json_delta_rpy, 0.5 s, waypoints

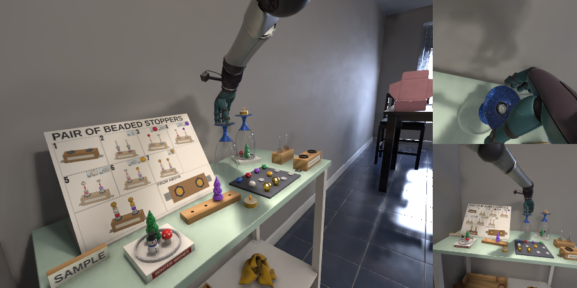R 740 -403 217, -3 1 -100, 87 -50 -4, 96, tips 15 -10 124, 21 103 125, 4 104 125, -12 104 122, -28 102 103. Camera 230 244 321, 63 -74 -23, -77 -63 -7

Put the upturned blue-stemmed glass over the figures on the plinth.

{"arm": {"position": {"x": 0.7, "y": 0.2, "z": -7.3}, "rotation": {"roll": 0.4, "pitch": -0.2, "yaw": -0.2}, "grip": 0.79, "thumb": {"thumb_x": 0.0, "thumb_y": 14.0, "thumb_z": 1.0}, "index": {"index_x": 0.0, "index_y": -11.0, "index_z": 1.0}, "middle": {"middle_x": 0.0, "middle_y": -13.0, "middle_z": 1.0}, "ring": {"ring_x": 0.0, "ring_y": -11.0, "ring_z": 0.0}, "little": {"little_x": 0.0, "little_y": -7.0, "little_z": 4.0}}}
